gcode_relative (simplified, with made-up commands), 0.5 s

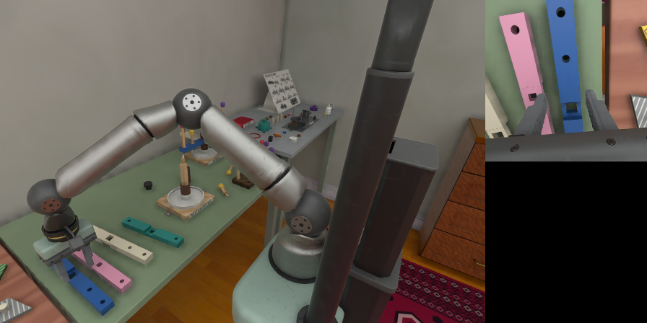R 486 365 60, 0 -1 -100, 2 100 -1, 49. Base. Camera -98 526 618, 48 -75 -46, -83 -55 4

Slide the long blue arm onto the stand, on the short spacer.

G91 G1 X0.2 Y2.6 Z-23.1 A0.2 B0.3 C1.0 S48.7
